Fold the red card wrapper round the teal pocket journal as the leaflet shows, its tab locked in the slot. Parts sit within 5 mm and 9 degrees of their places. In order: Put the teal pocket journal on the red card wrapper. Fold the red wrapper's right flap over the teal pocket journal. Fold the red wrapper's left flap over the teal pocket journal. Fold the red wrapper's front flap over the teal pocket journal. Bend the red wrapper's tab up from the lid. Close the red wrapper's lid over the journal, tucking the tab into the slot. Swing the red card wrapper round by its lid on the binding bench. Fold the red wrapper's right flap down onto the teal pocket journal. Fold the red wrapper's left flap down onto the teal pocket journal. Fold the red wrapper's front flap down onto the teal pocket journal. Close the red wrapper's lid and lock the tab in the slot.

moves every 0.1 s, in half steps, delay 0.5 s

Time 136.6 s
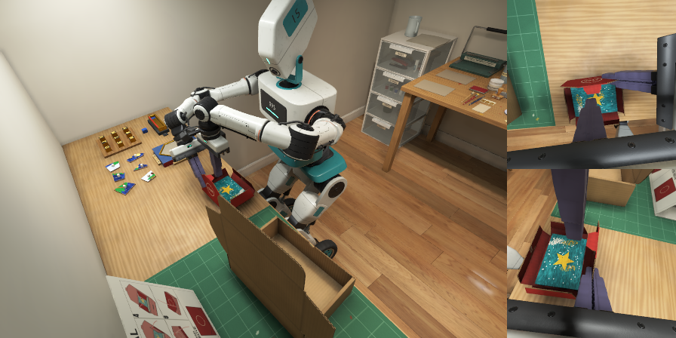C542 R437691444533582453422495438013e426654548 L455677441497600502437496578007e523620406

R461486566504510500492 L530564486506500501500e543536487
R483500565507518500500 L513564494
R512518560509526501486 L503556499500500500500
R534528552512528500500 L500540500
R542530545512528500493 L499526502
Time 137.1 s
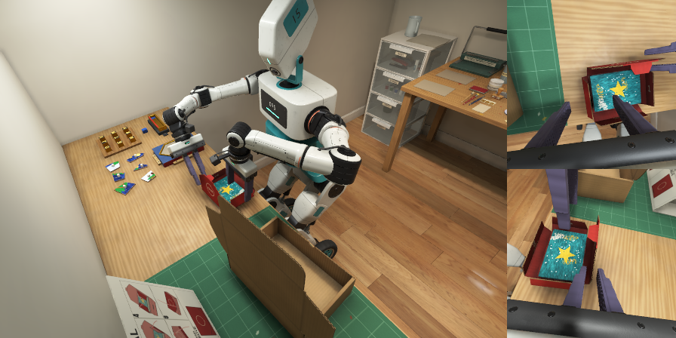C542 R432689452531583453420496441022e424654555 L472691432488598513438482576090e549633395

R542530538509526501500
R535526531507522500500e498492529 L500506500
R519516519506514499500e500494512
Re500498500
hold
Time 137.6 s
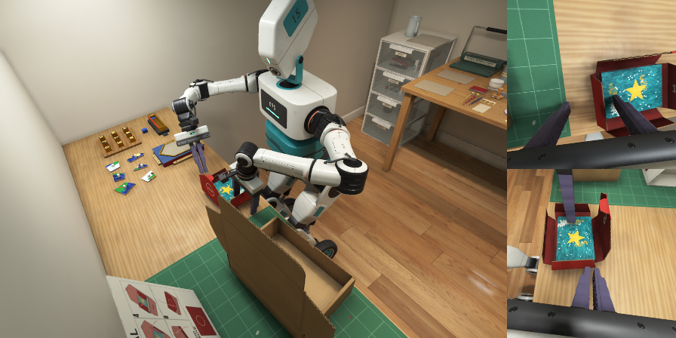C542 R434692466520586453409499458000e421654569 L473703431488598514438482576090e551637393

hold
hold
hold
R510498487
R522498476
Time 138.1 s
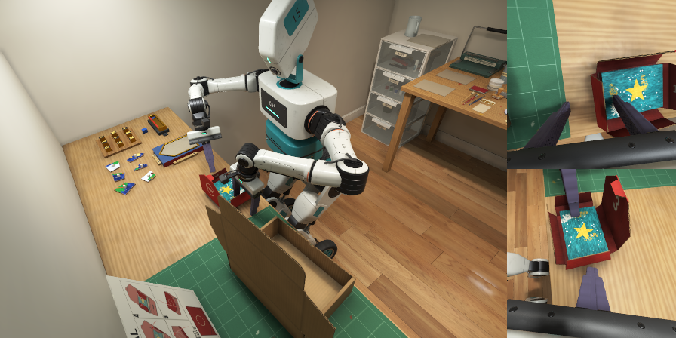C542 R440697472513588455404500471000e421653575 L473704431487598515438481576090e551638393

R523498474497500498500
R518496476492500497500
R517498477492500497500
R519500477495500497500
R519502477492500497500
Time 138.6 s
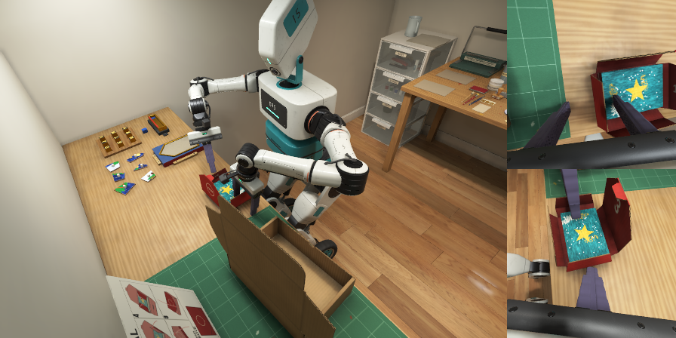C542 R442696470514588455404500471000e421653574 L473704431488598515438481576090e551638393

R517504477488500497500
R514506481486500496500
R512506484486500496500
R510506487487500494500
R505506492489500495500
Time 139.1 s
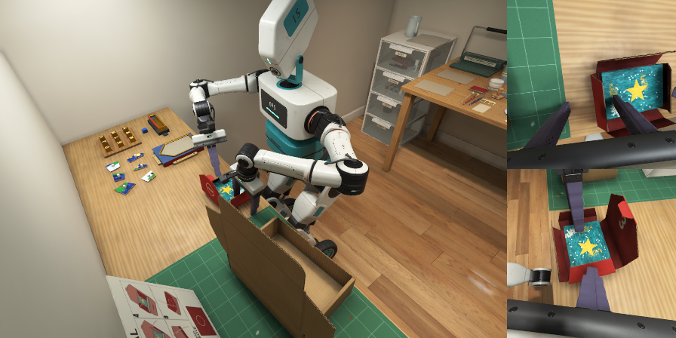C542 R447696463516585450404500471000e421654569 L473704431488598515438481576090e551638393

R501508498
R499508502498498499500 L500504500500500500500
R498512503 L502498497505500503500
R498512503500500500500 L502490497513500510500
L493474507517500515500
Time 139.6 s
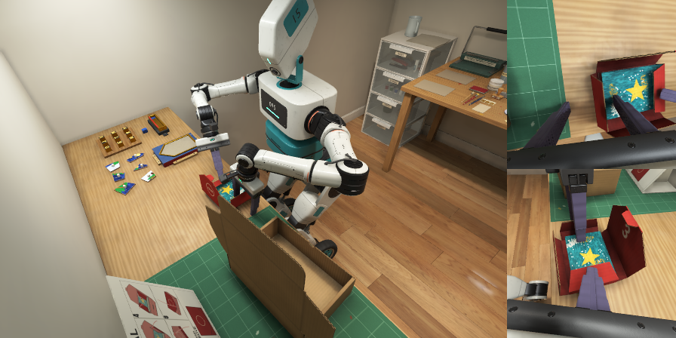C542 R451697459518578440404500471000e422659571 L473704431488598515438481576090e551638393

R498508503 L482460522519500514500
L469452528519492514500
L458450526518484516500
L457462520513478513500
L457476516507476507500
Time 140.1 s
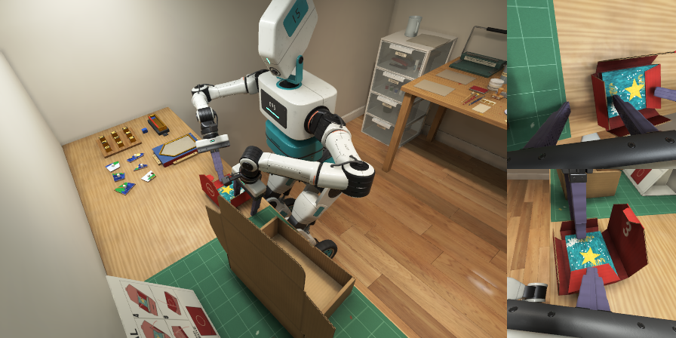C542 R451699459519576438404500471000e422662573 L474702431482596521440472575090e556640393

L462486512503478502500e477482502
L469494509498482499500
L475500513496488495500
L479504518494496494500
L482508522490500489500
